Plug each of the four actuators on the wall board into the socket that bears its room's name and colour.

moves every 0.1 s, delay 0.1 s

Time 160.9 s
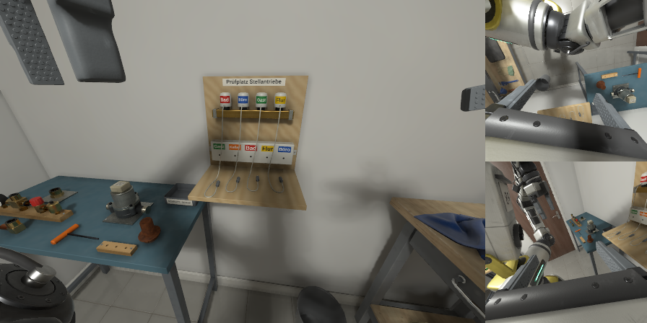C524 R547501275407525527531513594110e613552231 L468500282500600500416500555110e409480260

hold
B505500506
B516500520
B531501537
R501501504 B544502552
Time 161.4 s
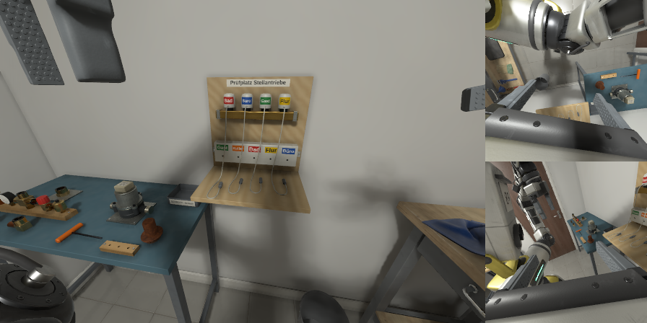C524 R547501275407525527531513594110e612552229 L468500282500600500416500555110e409480261

B550503560
B549503560
L498500499 B543502552
B531501538
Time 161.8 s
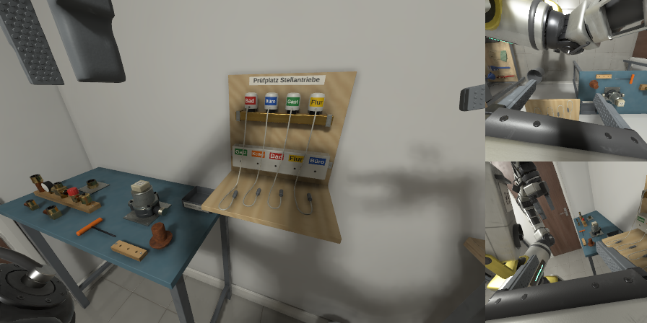C524 R546501275407525527531514594110e611552226 L468500282500600500416500555110e408480259

B515500519
hold
R499499496 L499499497
hold
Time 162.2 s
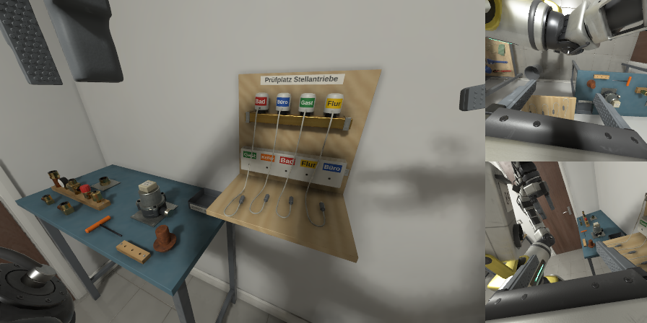C524 R546501275407525527531513594110e613552232 L467500282500600500416500555110e409480260

hold
hold
hold
L497503499501498499460
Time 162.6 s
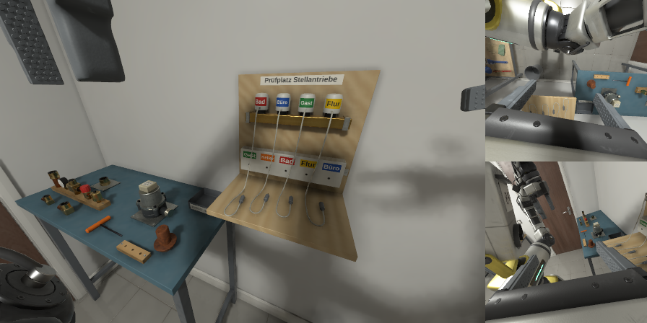C524 R547501275407525527531513594110e613552231 L468500283500600500416500555110e409480260

L494506500501495498460e489509503
L489511500502491495460
L484516500503488493460
L481520500504486492460
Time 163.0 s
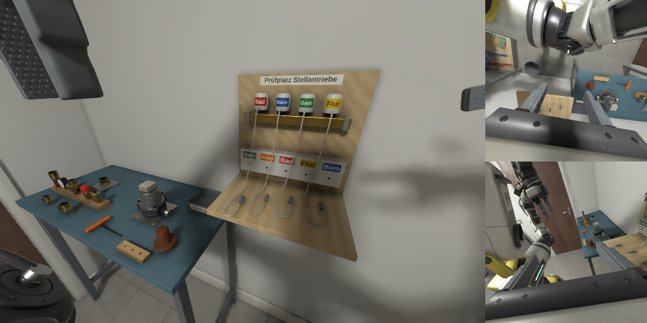C524 R547501275407525527531513594110e613552231 L464504282505600503411503546052e404484260

L480523501504484492486
L480524502503483492500e473536492
L480525504503483492500e475538493
L481526506502483492500e477540496
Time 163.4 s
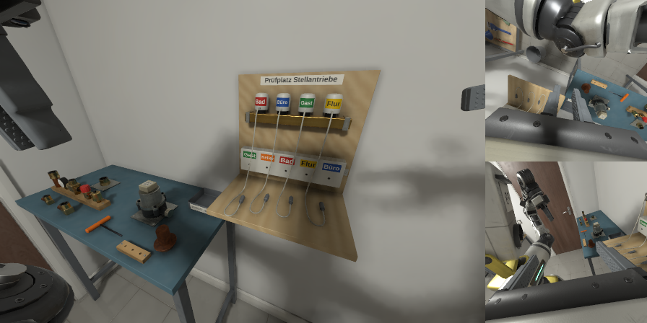C524 R547501275407525527531513594110e613552231 L456513283516598510404513524023e392498258

L482527508502483492500e480542500
L483528511501483492500e483543499
L485529514500483493500e487539495
L488531517498483493500e491535492
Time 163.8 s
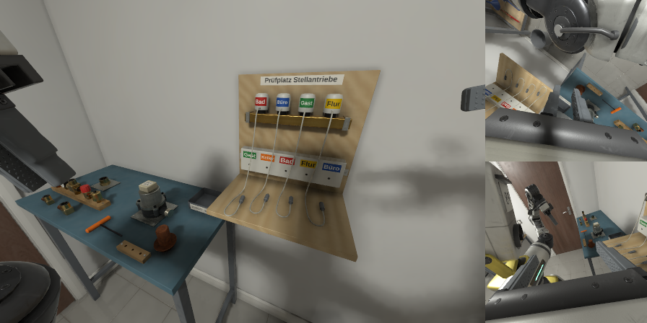C524 R547501275407525527531513594110e613552231 L448526287525595517403525500023e383516257

L491533520497483493500
L495534525496483493500
L500535530494484493500
L506534533492484493500
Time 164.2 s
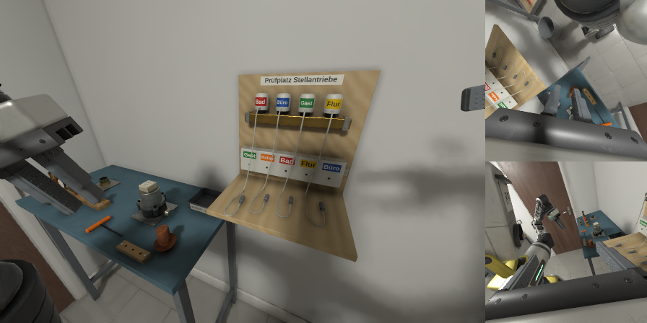C524 R547501275407525527531513594110e613552231 L445540297530593519410534474023e380530254

L512533536491485494500
L519530538490486494500
L525528538489486494500
L530524537489485494500
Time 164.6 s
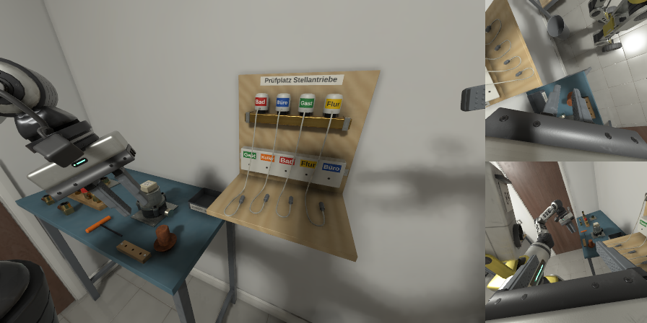C524 R547501275407525527531513594110e613552231 L451554312536593512421537451023e380529260

L533521536489485494500
L535518535489485493500
L536516532490485493500
L537513529491484493500
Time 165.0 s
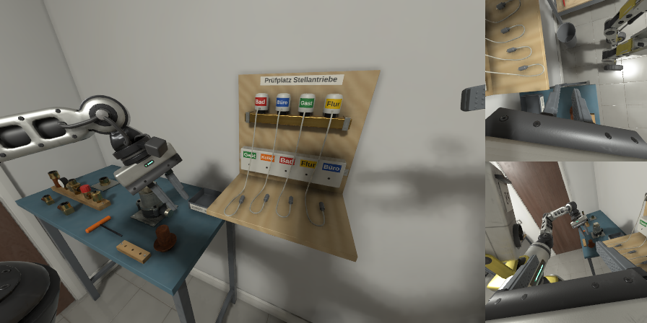C524 R547501275407525527531513594110e613552231 L466562327542590505438533429023e384527281

L538511526492484493500
L537509524493483494500
L535507521494483494500
L534505518494482494500
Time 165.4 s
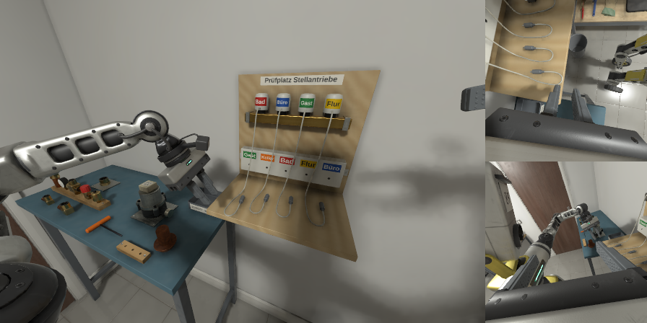C524 R547501275407525527531513594110e613552231 L481567338549587506460528413023e392535300

L533505515495482494500
L531504514496482495500
L530503512496482495500
L528502510496482495500
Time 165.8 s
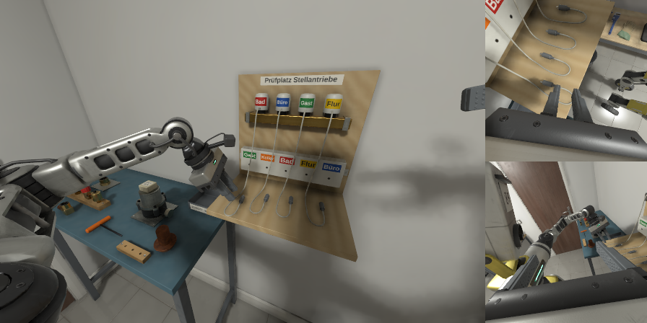C524 R547501275407525527531513594110e613552231 L495569344553584513486524404023e401544311

L527502509497481496500
L525502507497481496500
L525501505497481496500
L523500504498481496500
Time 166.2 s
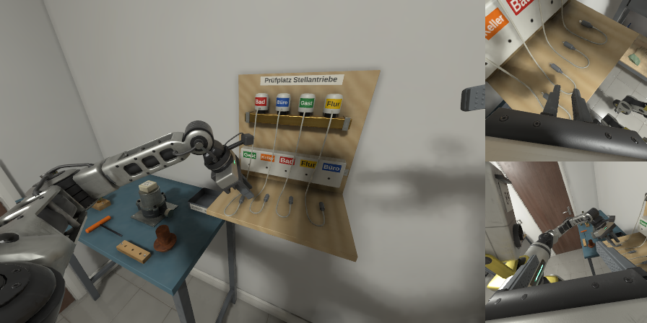C524 R547501275407525527531513594110e613552231 L507570348553581523514519403023e411550318

L522501504498481496500
L521500503498481497500
L521500502498481497500
L520500501498481496500
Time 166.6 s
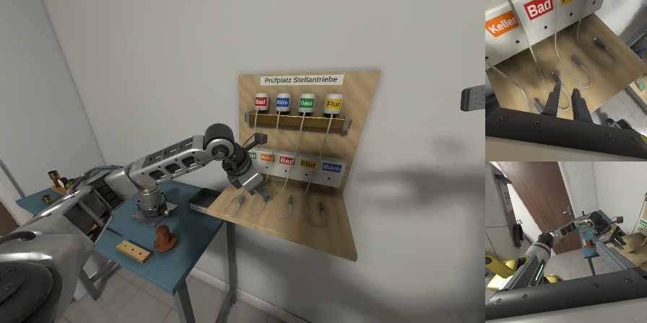C524 R547501275407525527531513594110e613552231 L516570349549580535542514410023e422554324

L518500500498482497500
L517499499498482497500e528497510
L517499499498481497500e528495509
L516499498498481497500
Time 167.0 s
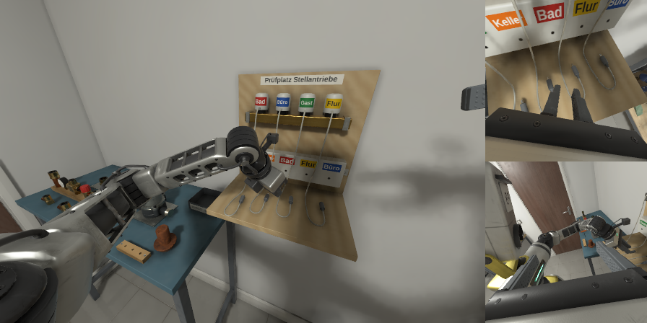C524 R547501275407525527531513594110e613552231 L524570349542579546565509425023e434555329

L516500497498481497500
L515500496498481497500
L514499496499481497500
L512499496499483497500e526493503
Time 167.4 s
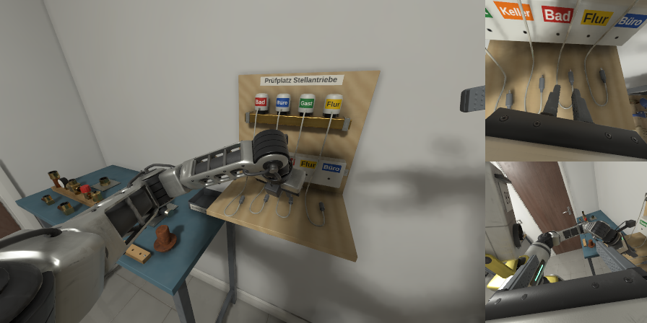C524 R547501275407525527531513594110e613552231 L531570348531579554584504446023e447555331

L511499497499486498500e520488503
L508499497499490498500e514488502
L505499497499493499500e510492501
L502500499499495499500e504493501
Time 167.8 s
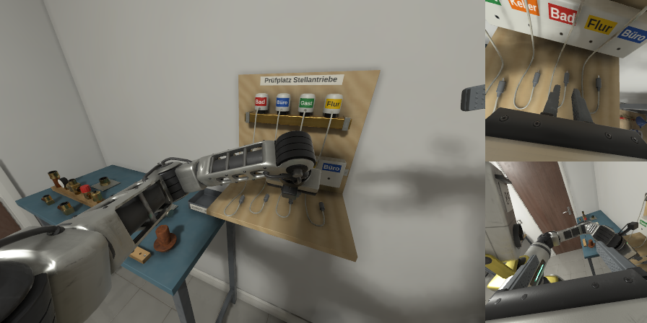C524 R547501275407525527531513594110e613552231 L535569346523578558593500463023e457552332

hold
L501500500e499493501
Le499492501
hold
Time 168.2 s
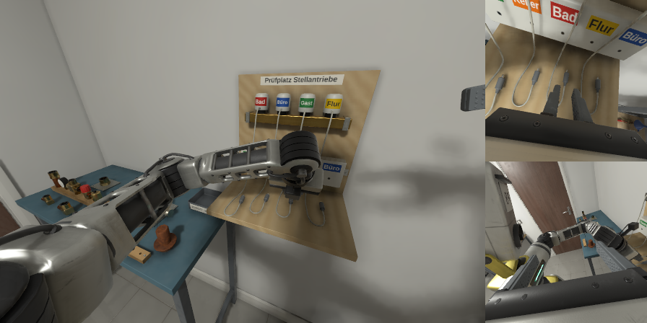C524 R547501275407525527531513594110e613552231 L536569346521579558594500466023e458549332

hold
L501504504
L502508508
L504515513500499500500
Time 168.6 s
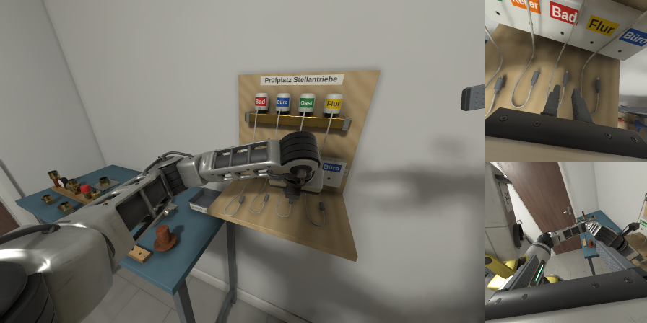C524 R547501275407525527531513594110e613552231 L536570347521579558594500466023e458548333

L506520517
L507522519
L506521517
L505517512500500500500
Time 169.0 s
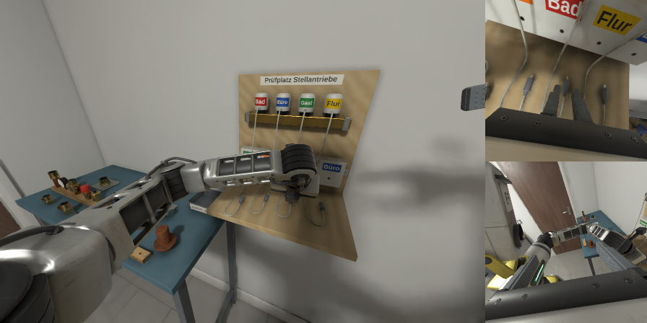C524 R547501275407525527531513594110e613552231 L539578354521579558594500467023e458551332

L503514507
L502511503
L500509501
L500505501
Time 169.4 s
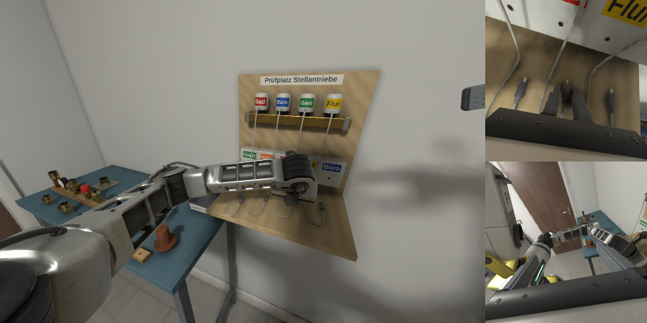C524 R547501275407525527531513594110e613552231 L540584357521579558594500467023e458554332

hold
hold
L500503501500500500477
hold
hold
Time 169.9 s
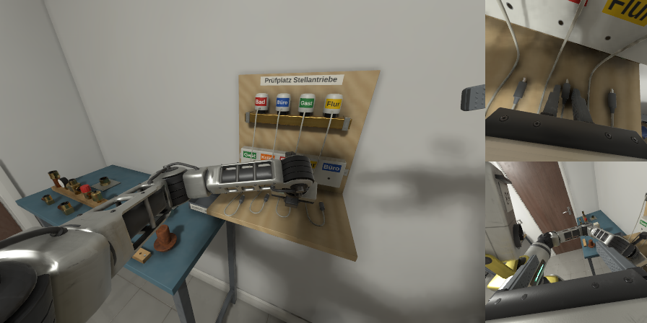C524 R547501275407525527531513594110e613552231 L540584357521578558594500467013e458554332

hold
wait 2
L500497500
L498490501
L490480503
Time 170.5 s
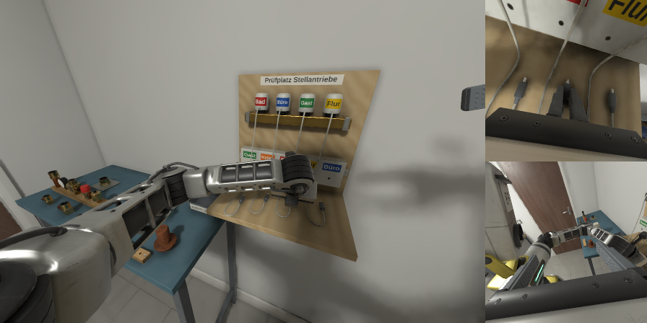C524 R547501275407525527531513594110e613552231 L540584357521579558594500467012e458554332

L478476505
L464480509
L454486512
L450489513
